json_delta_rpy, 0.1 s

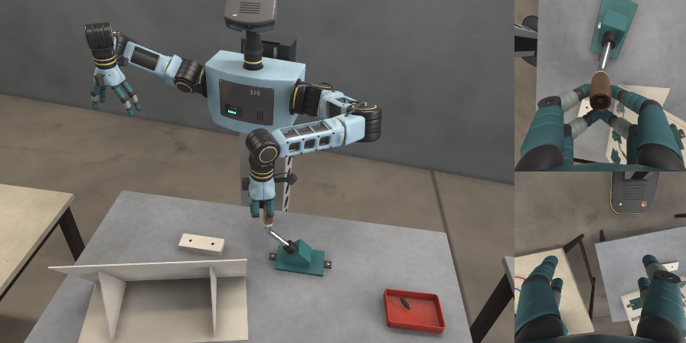R 363 -334 326, 0 0 -100, 0 100 0, 112, tips 19 -66 131, 19 66 131, -19 66 131, -19 -66 131. L 506 195 186, 0 -1 -100, 88 47 0, 17, tips 17 17 129, 19 -17 130, -19 -4 126, -19 4 126. Base. Camera 1244 456 972, -73 -27 -63, -35 94 1

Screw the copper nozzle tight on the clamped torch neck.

{"left": {"position": {"x": -4.2, "y": -0.3, "z": -0.1}, "rotation": {"roll": 0.0, "pitch": 0.0, "yaw": -11.5}, "grip": 0.02}}
